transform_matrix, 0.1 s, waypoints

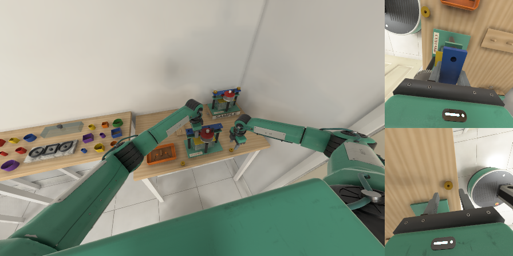R 531 -399 881, -1 0 -100, -100 -3 1, 50. L 618 -160 962, -1 -5 -100, 100 2 -1, 36. Base. Camera 133 -22 1586, 64 -16 -75, -24 -97 0
right matrix: 0.027 -1.000 -0.006 0.531 -1.000 -0.027 0.001 -0.399 -0.001 0.006 -1.000 0.881; gripper: 0.050
left matrix: -0.018 1.000 -0.005 0.618 0.998 0.018 -0.055 -0.160 -0.055 -0.006 -0.998 0.962; gripper: 0.036
base: 0.000 0.000 0.000

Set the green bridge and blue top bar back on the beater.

right matrix: 0.039 -0.999 -0.006 0.531 -0.999 -0.039 0.005 -0.399 -0.005 0.006 -1.000 0.881
left matrix: -0.009 1.000 -0.008 0.618 0.998 0.009 -0.066 -0.160 -0.066 -0.008 -0.998 0.961; gripper: 0.026
